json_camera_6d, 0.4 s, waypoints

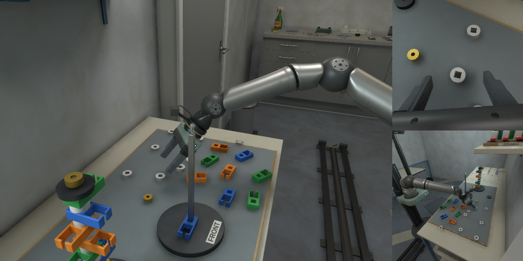R -89 96 876, -63 75 19, -28 -45 85, 76. Base. Camera 566, 2 -89 -46
{"arm": {"position": [-0.089, 0.096, 0.876], "rotation": [-0.723, -0.482, -0.494, -0.282, -0.447, 0.849], "gripper": 0.076}, "base": [0.000, 0.000, 0.000]}

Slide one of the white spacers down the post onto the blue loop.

{"arm": {"position": [-0.112, 0.137, 0.889], "rotation": [-0.735, -0.501, -0.456, -0.226, -0.453, 0.862], "gripper": 0.076}, "base": [0.000, 0.000, 0.000]}
